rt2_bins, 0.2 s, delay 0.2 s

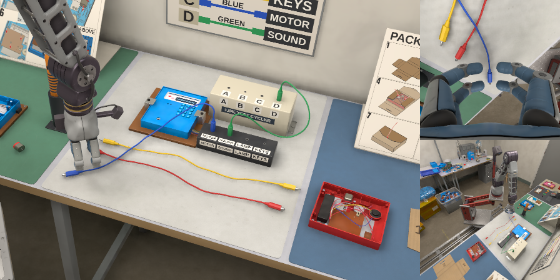R 472 -321 46, 1 0 -100, -100 6 -1, 21, tips 18 -18 130, 18 18 131, -18 19 131, -18 -18 131. Base. Camera -468 -190 945, 68 -31 -67, -37 -93 6

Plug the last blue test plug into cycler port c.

0 129 129 127 128 128 128 214 128 128 128 128 128 128 128 128 128 128 128 128 128 128 128
